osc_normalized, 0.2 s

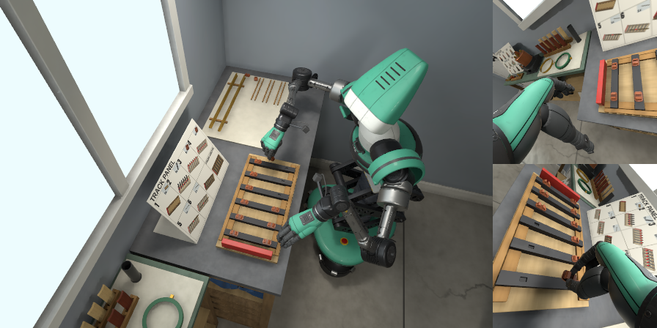R 514 -45 900, 8 0 -100, 71 70 6, 2, tips 15 34 124, 16 58 125, 7 45 63, -10 42 56, -22 42 51. L 515 386 1026, 1 -1 -100, -99 -17 -1, 96, tips 15 12 123, 21 -106 124, 4 -106 125, -13 -107 122, -28 -104 102. Base. Camera 743 841 2046, -8 -60 -80, -99 13 0

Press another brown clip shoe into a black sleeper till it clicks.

[-0.022, 0.377, 0.002, 0.032, -0.038, 0.237, 1.00, 0.000, 0.000, 0.000, 0.000, 0.000, 0.000, 0.000, 0.000, 0.000, 0.000, 0.000, 0.000, 0.000, 0.000, 0.000, 0.000, 0.000, 0.000, 0.000, 0.000, 0.000, -1.00, 0.000, 0.000, 0.000, 0.000, 0.000, 0.000, 0.000, 0.000, 0.000, 0.000, 0.000, 0.000, 0.000, 0.000, 0.000, 0.000, 0.000, 0.000]
